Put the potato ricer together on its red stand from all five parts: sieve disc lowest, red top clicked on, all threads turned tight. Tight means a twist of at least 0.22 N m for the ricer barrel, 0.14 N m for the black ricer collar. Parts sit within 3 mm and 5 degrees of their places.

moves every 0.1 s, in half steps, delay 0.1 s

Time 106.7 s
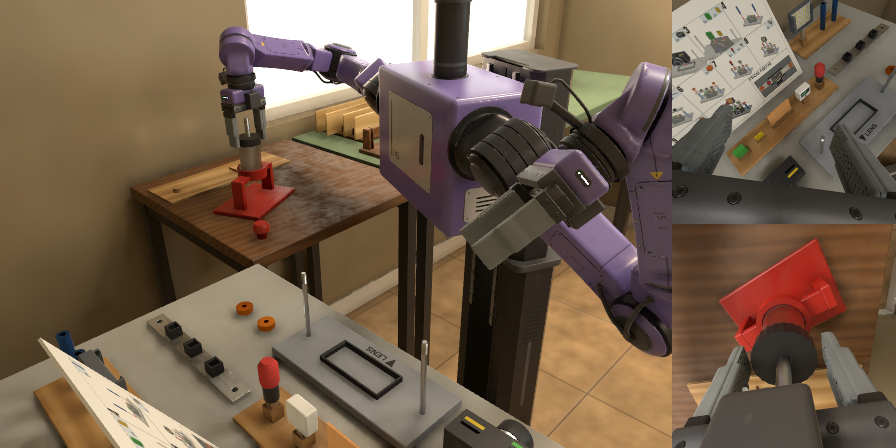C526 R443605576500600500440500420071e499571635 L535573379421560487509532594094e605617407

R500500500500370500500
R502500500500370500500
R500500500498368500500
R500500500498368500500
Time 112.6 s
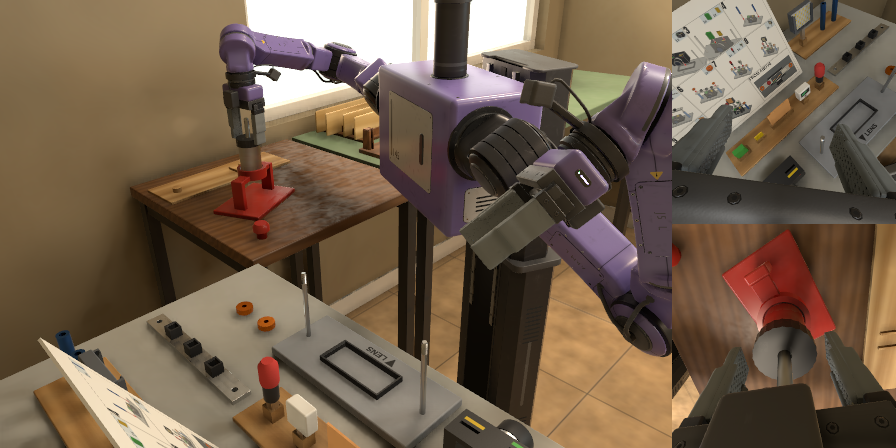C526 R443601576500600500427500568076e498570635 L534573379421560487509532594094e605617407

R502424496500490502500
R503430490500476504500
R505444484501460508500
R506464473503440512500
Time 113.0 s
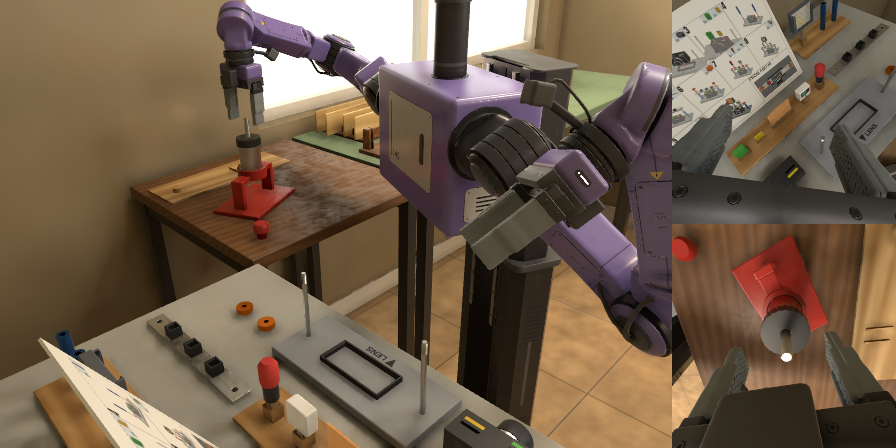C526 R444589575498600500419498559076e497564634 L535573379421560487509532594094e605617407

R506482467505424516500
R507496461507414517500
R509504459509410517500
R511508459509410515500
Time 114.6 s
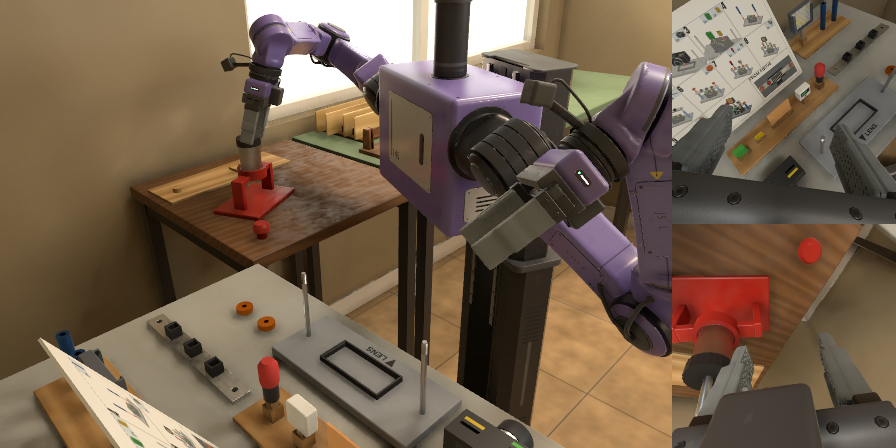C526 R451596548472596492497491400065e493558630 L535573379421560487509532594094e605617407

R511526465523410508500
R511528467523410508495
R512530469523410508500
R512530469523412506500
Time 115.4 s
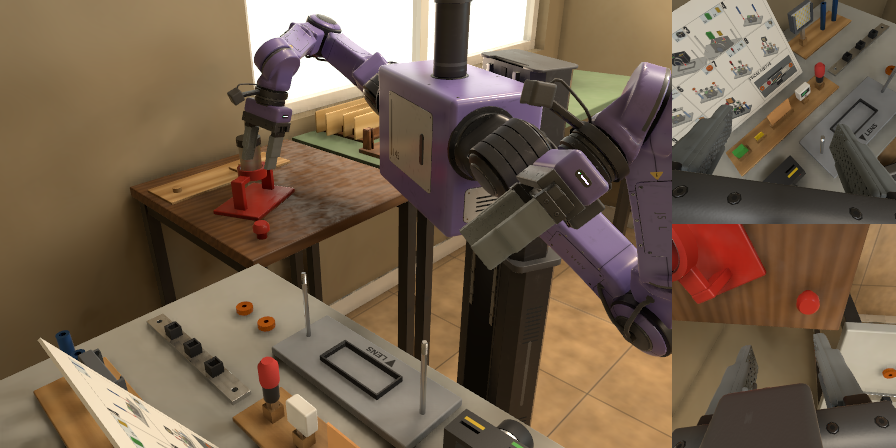C526 R455607537473596490586519452056e488551624 L535573379421560487509532594094e605617407

R508536477529412508500
R506536479529414508500
R507536481531412510500
R507538483533414509500e473480464
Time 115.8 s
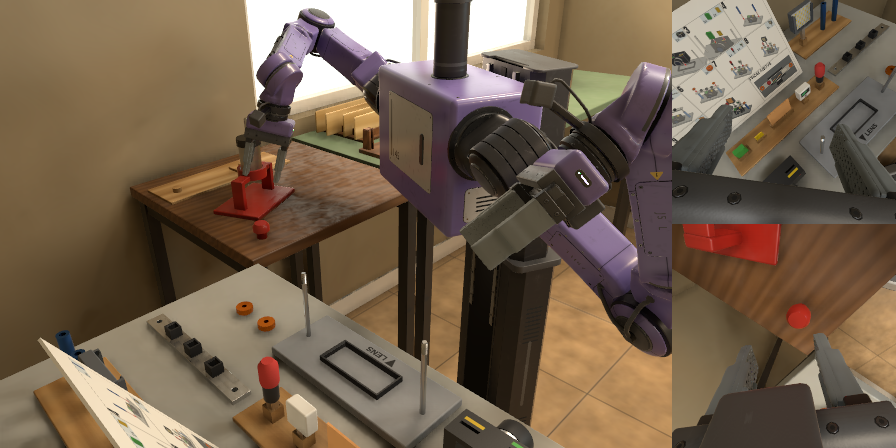C526 R456613533473596493596527506056e484547619 L534573379421560487509532594094e605617407

R507540485533414509500
R505540486535416507500
R503538488537414507500
R503538490537416507500
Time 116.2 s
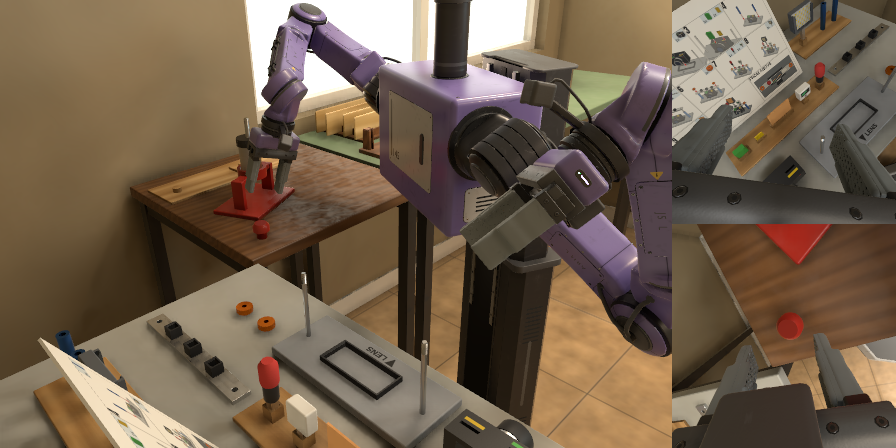C526 R457620530471596499578525557056e479543611 L534573379421560487509532594094e605617407

R503540490539416507500
R503538492537422505500
R502534494537428505500
R500528496528442504500
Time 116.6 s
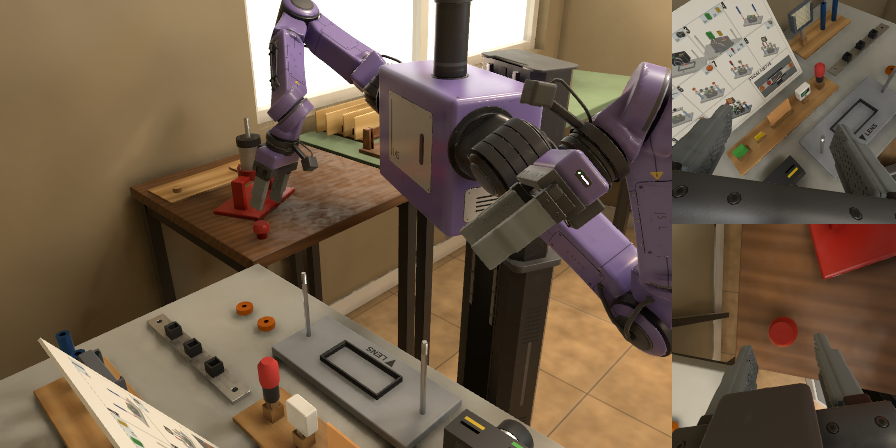C526 R457627529466594505541510591056e475538601 L535573379421560487509532594094e605617407

R500520498522458502500
R500512498512474501500
R500504500506488500500
hold
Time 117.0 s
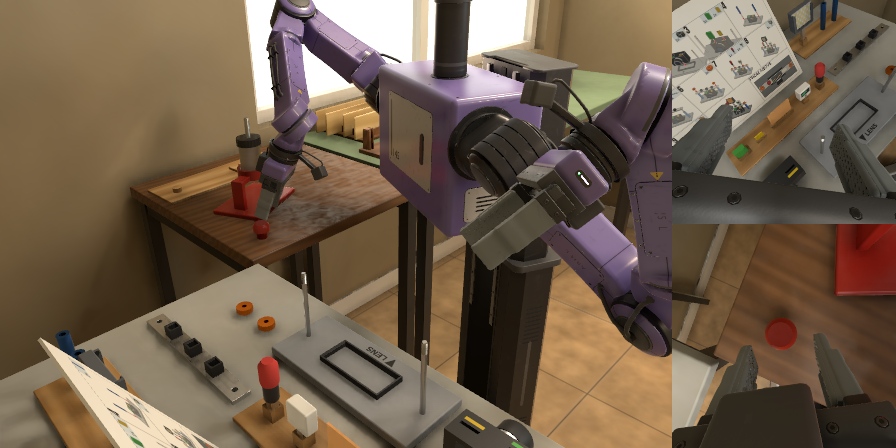C526 R457629528464593508521500598056e474536597 L535573379421560487509532594094e605617407

hold
R500500500
hold
R498504500
R496512498
R492526499
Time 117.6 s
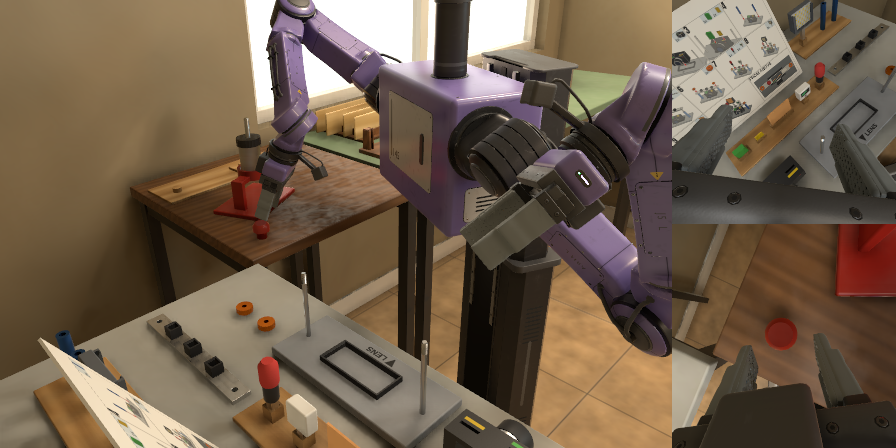C526 R457630528464593508521500598056e474536597 L535573379421560487509532594094e605617407

R486542497
R482550499
R480554502
R482546503
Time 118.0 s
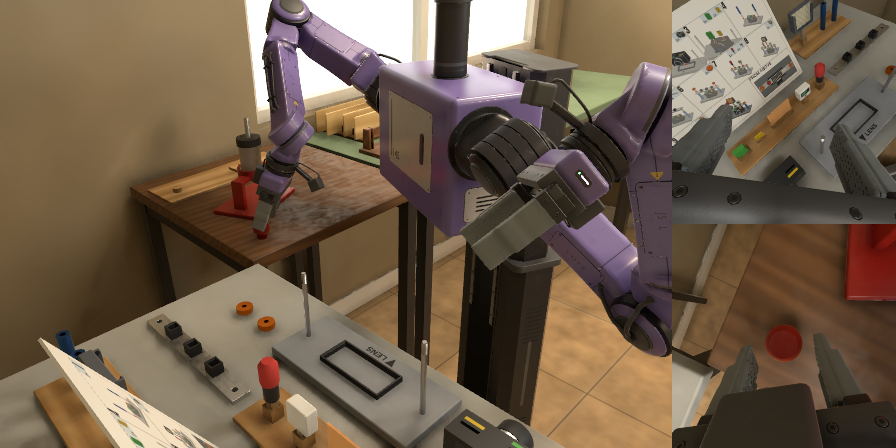C526 R455637528464593508521500598056e471539594 L535573379421560487509532594094e605617407

R488532503
R492518501
hold
hold
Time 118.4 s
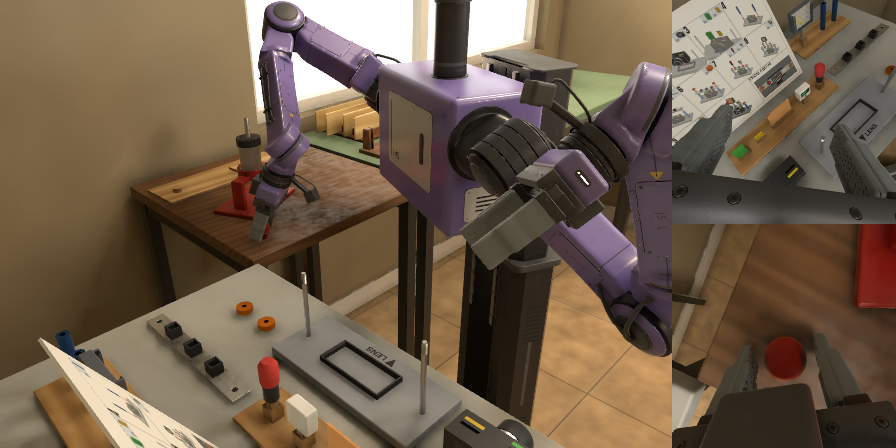C526 R452642528464593508521500598056e468542592 L535573379421560487509532594094e605617407

hold
R500498500500500502470
hold
hold
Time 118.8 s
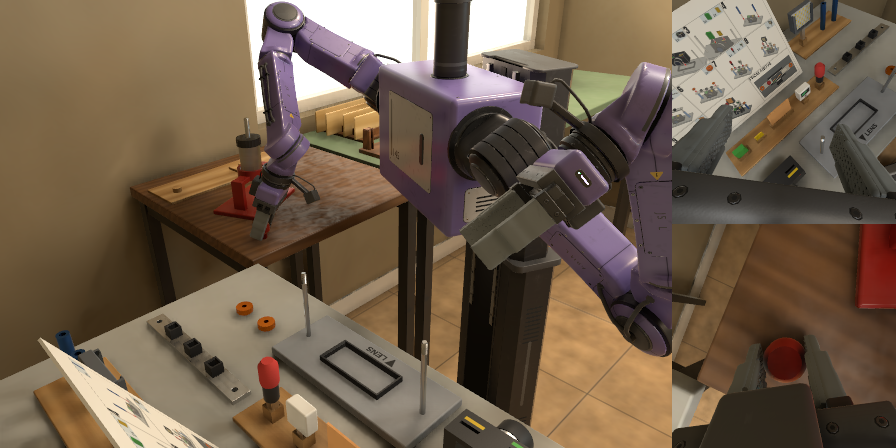C526 R452642528463593508521500598036e468542592 L535573379421560487509532594094e605617407

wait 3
R500492502
R500478502
R500452504500502500500
R498428506500504500500
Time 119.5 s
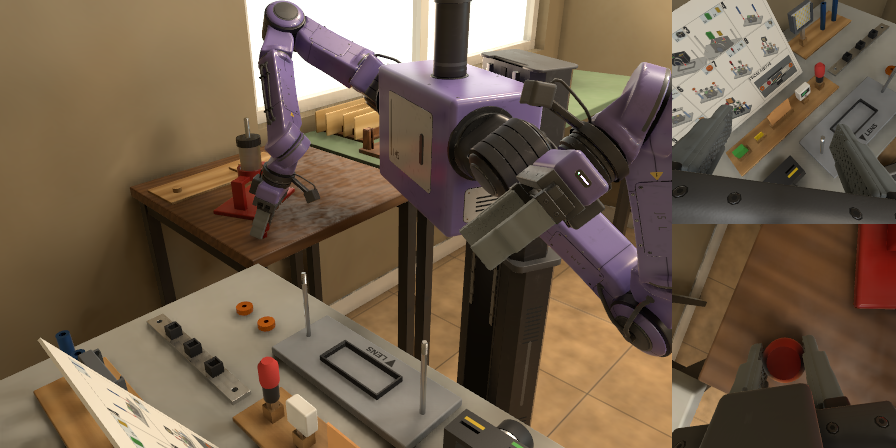C526 R452641528463593508521500598036e469541592 L534573379421560487509532594094e605617407

R497402512500506498500
R497384518500508498500
R496374528500510500500e563472563
R495370537502510500500
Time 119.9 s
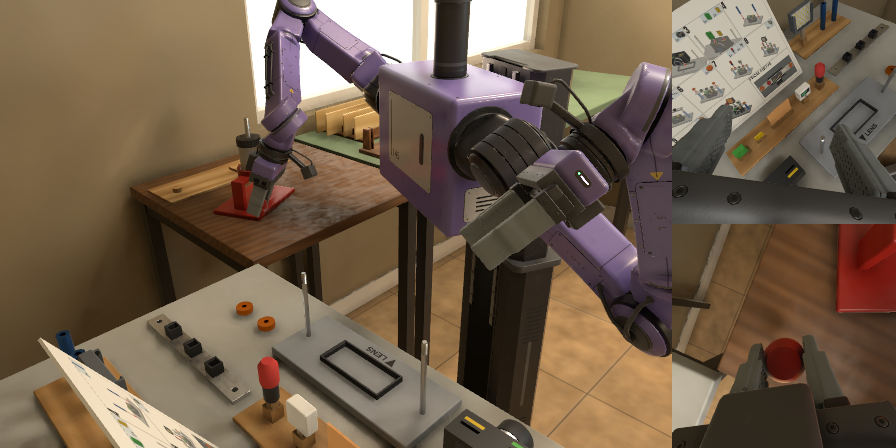C526 R452626530464593508524501597036e476535600 L534573379421560487509532594094e605617407

R492372547502510500500
R488376555502510500500e555508568
R487382565502510500500e542536573
R484388575502510500500e530556572
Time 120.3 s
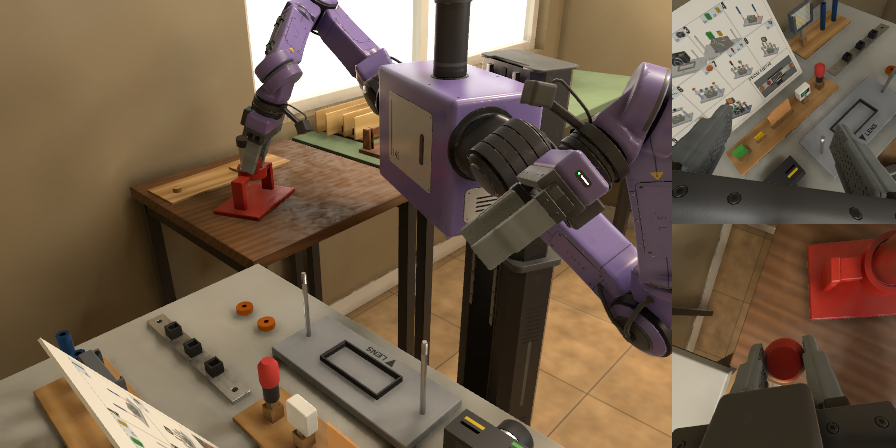C526 R451601539464593511530501595036e489535615 L535573379421560487509532594094e605617407

R481400590502512500500e527564568
R478412600502512500500e527570564
R476432610502512500500e525580560
R475454614502510500500e524586554
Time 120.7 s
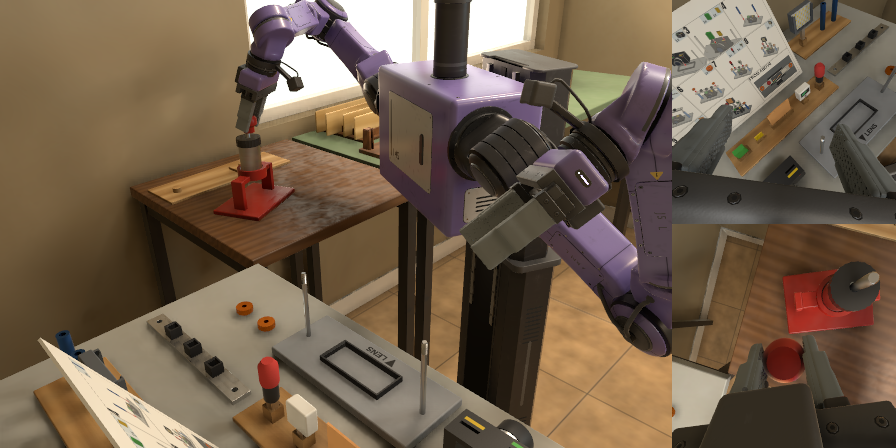C526 R447584554465593513535501593036e494548627 L534573379421560487509532594094e605617407

R476480610502510500500e524586546
R480500598502510500500e521582536
R484514573e516570527
R490518549502506500500
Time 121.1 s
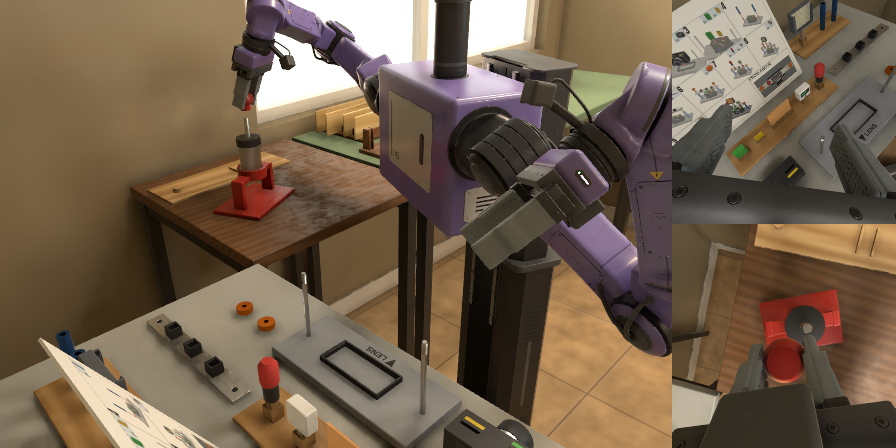C526 R444580570466593514540501592036e497559633 L534573379421560487509532594094e605617407

R494514525
hold
hold
hold
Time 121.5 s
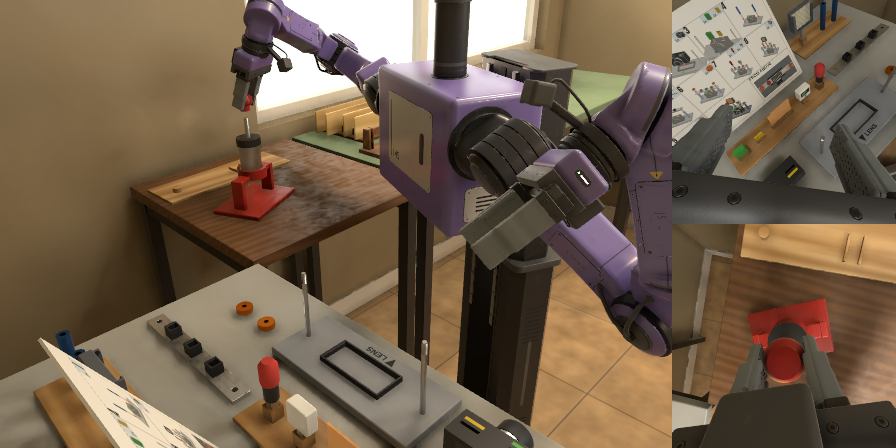C526 R443583576466593515542500591036e499566635 L535573379421560487509532594094e605617407

R500504500
R498510500
R498518500
R498524500
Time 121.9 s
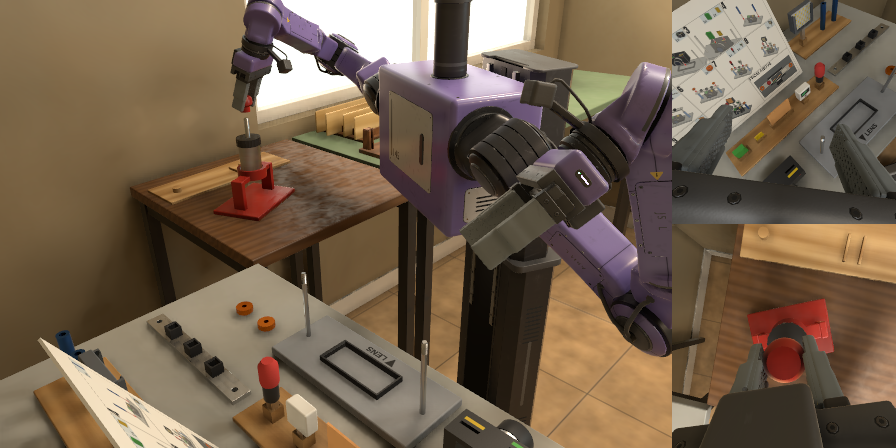C526 R443584576466593515542500591036e499566635 L535573379421560487509532594094e605617407

R500526500
R500526500
R500526500
R500524500
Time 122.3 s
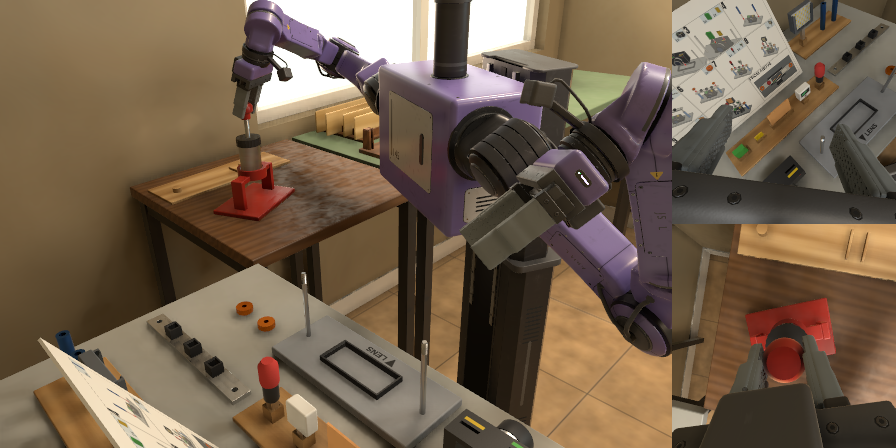C526 R442588576466593516542500591036e499568635 L535573379421560487509532594094e605617407

R500524500
R500522502
R500526502
R498528502
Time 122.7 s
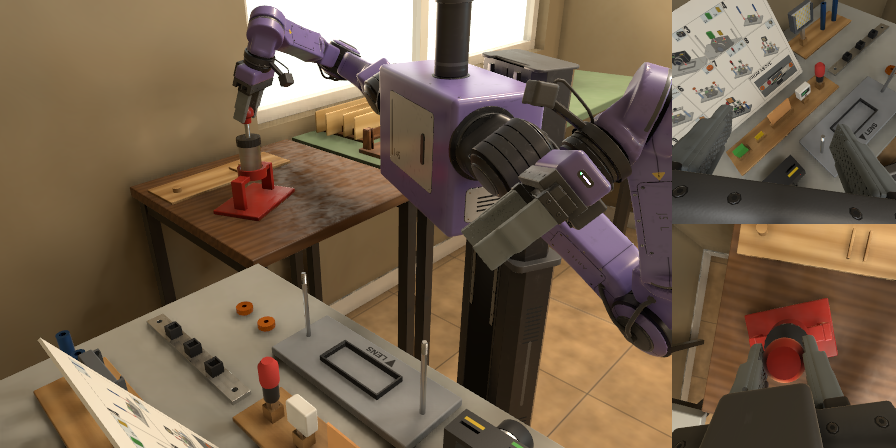C526 R443590576465592516542500591036e500570636 L535573379421560487509532594094e605617407

hold
R498526502500500496500
R498522502
R498516502
R498504502
R498492500
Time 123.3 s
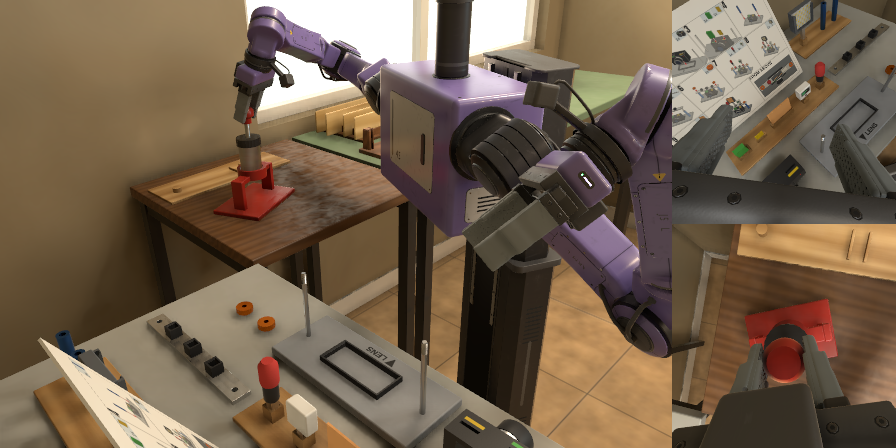C526 R443590576465592516542500591036e500570636 L535574379421560487509532594094e605617407

R498480500
R500468500
R502466500
R502474500
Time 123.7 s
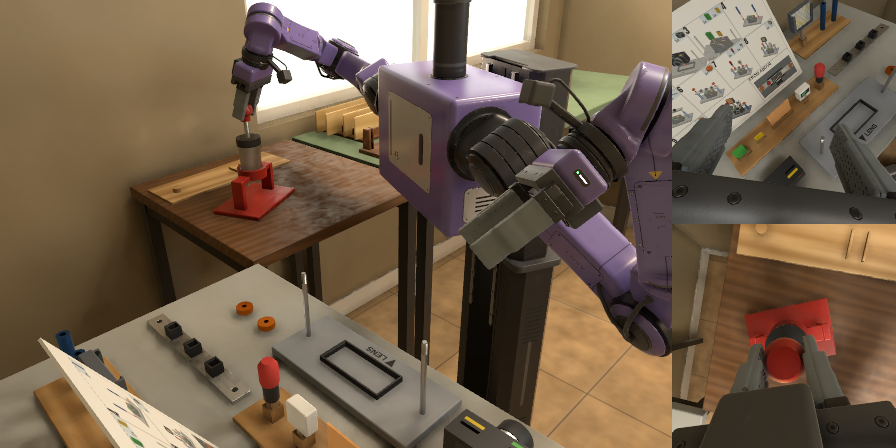C526 R442588577466593516542500591036e499568635 L534573379421560487509532594094e605617407

R502488500
hold
hold
hold
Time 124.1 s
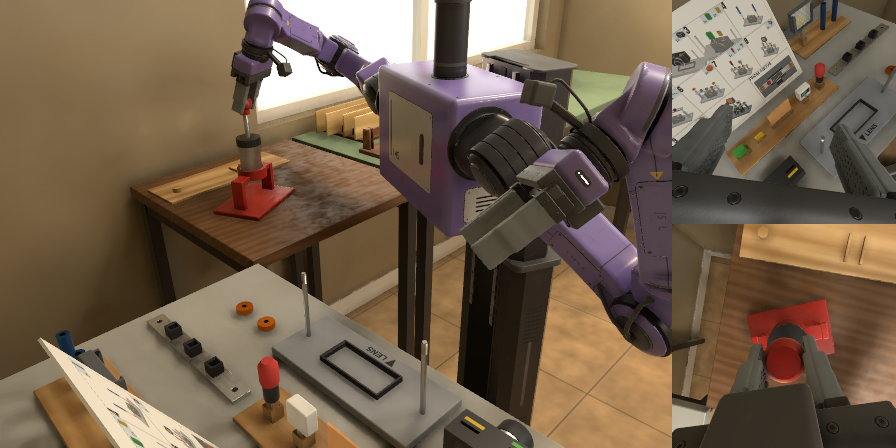C526 R442585576466593516542500591036e499567635 L534573379421560487509532594094e605617407

hold
R500502500
R500508500
R502514500
R502520500
R502522500
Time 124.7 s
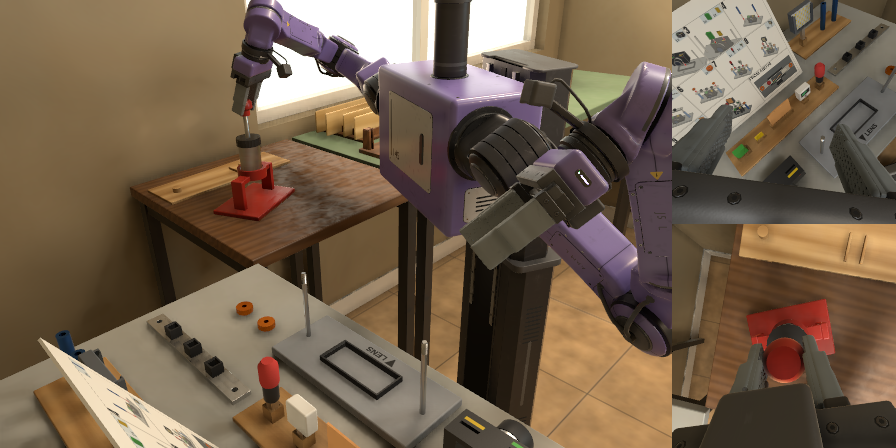C526 R442586576466593516542500591036e499568635 L534573379421560487509532594094e605617407

R502522500
R500516500
R500510500
hold
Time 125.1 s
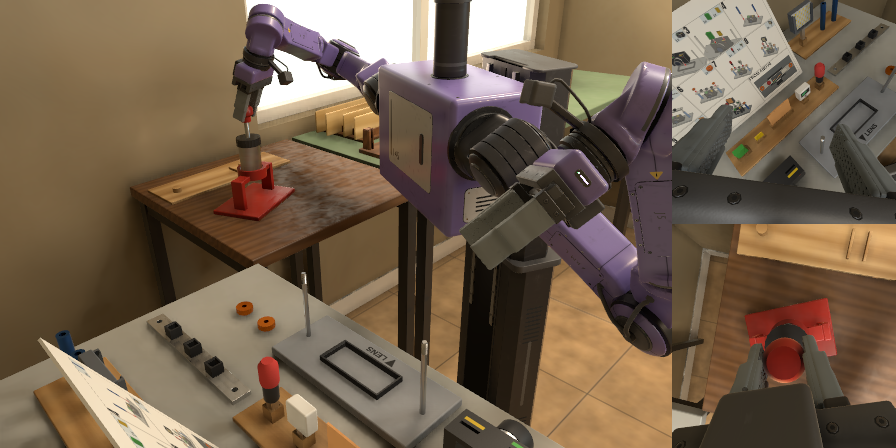C526 R442590576466593516542500591036e500569636 L534573379421560487509532594094e605617407

R502502500500500500520
hold
hold
hold
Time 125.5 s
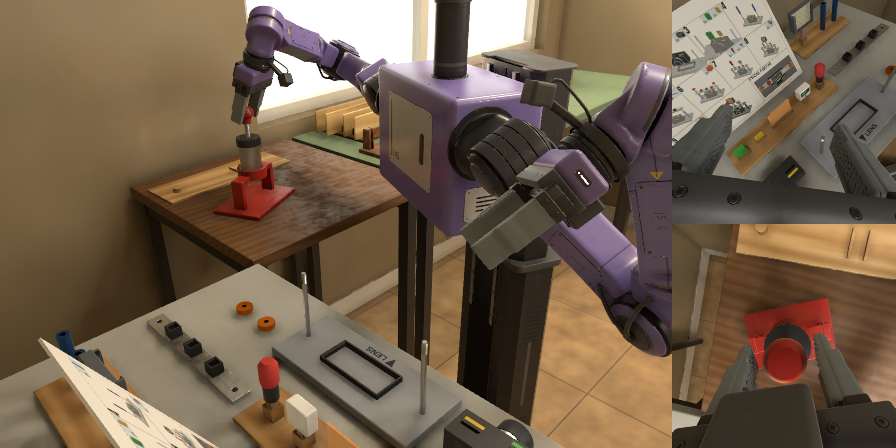C526 R443590576466593516542500591056e500570636 L535573379421560487509532594094e605617407

R500498500
R502492500
R504482498
R510464495
R513446493
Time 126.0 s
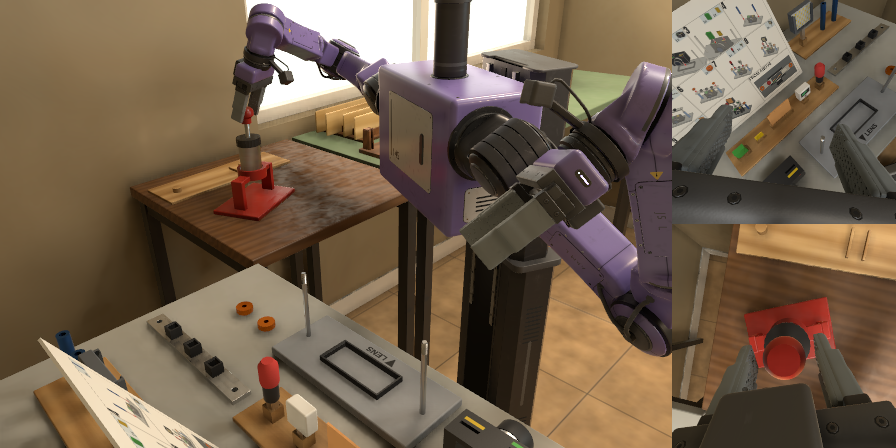C526 R443588576466593516542500591056e499568636 L534573379421560487509532594094e605617407

R519428490
R523416490
R523418490
R519426490
